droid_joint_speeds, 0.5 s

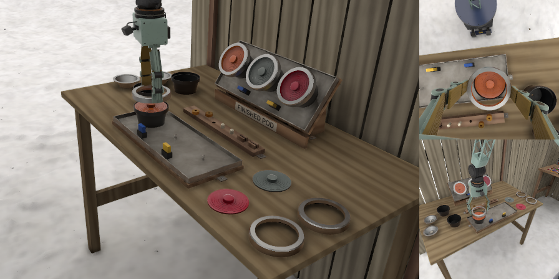R joints -6 49 106 -2 24 22, 787 69 131, 1 -1 -100, 26 97 -1, 125. Torso joints 259. Base. Camera 106 -1147 679, 54 70 -46, 81 -59 5

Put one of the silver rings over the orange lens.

[-0.01, 0.01, 0.01, 0.00, -0.02, 0.01, 0.34, 0.000, 0.000, 0.000, 0.000]
